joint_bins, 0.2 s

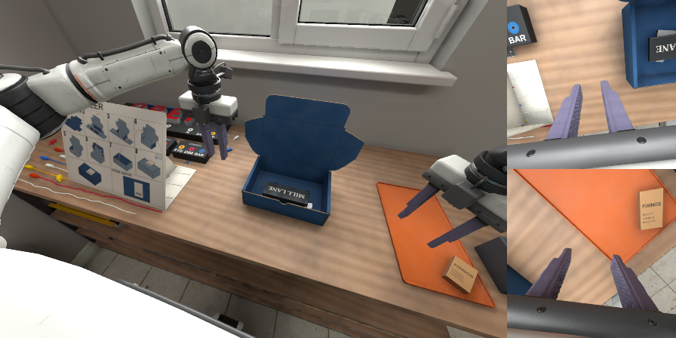R joints 83 57 -77 106 -92 98 -80, 448 -280 893, 1 0 -100, -79 -62 -1, 63. L joints 94 47 -83 94 93 -100 48, 488 250 942, 0 0 -100, 0 -100 0, 30. Torso joints 305. Base. Camera 147 26 1276, 67 22 -71, 32 -95 0

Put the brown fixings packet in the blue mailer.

123 153 130 130 127 124 85 120 128 128 128 128 128 128 128 61 128 128 128 128
